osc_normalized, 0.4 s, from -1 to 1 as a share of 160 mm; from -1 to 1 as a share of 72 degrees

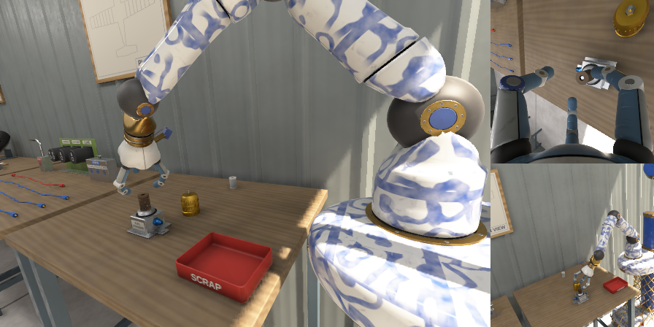R 669 73 997, 56 -26 -79, -71 35 -61, 65, tips 0 -40 147, 35 21 146, -35 20 147. Base. Camera 131 444 1171, 48 -84 -25, -87 -48 -8

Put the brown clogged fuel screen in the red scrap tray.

[0.014, -0.012, -0.096, 0.000, 0.000, 0.000, 0.23, 0.000, 0.038, 0.005, -0.027, -0.020, 0.006, 0.023, -0.015, -0.001, 0.000, 0.000, 0.000]
